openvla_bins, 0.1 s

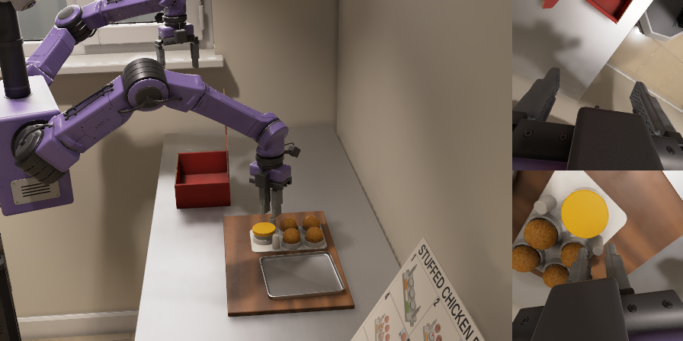R 38 98 1752, 3 91 40, -83 -20 52, 22. L -229 -311 2075, 3 91 41, -89 21 -40, 94. Base. Camera 880, -3 -91 -41

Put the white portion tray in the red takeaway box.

128 133 130 128 128 128 60 128 128 128 128 128 128 255 128 128 128
